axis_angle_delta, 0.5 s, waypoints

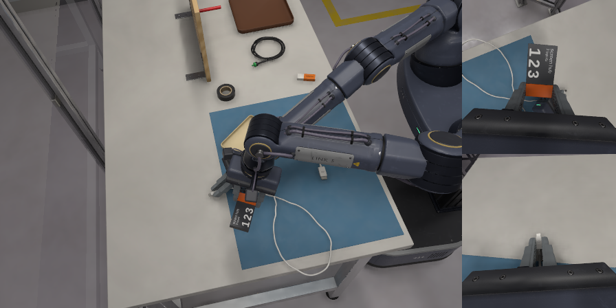R 775 132 816, 72 17 -67, 23 -97 0, 10. L 697 240 966, 19 10 -98, 91 -38 14, 44. Camera 721 622 1786, 0 -53 -85, -99 11 -7

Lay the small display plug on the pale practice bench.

right position: 0.0 0.0 0.0; gripper: 3.0
left position: 0.0 0.0 0.0; gripper: 3.4
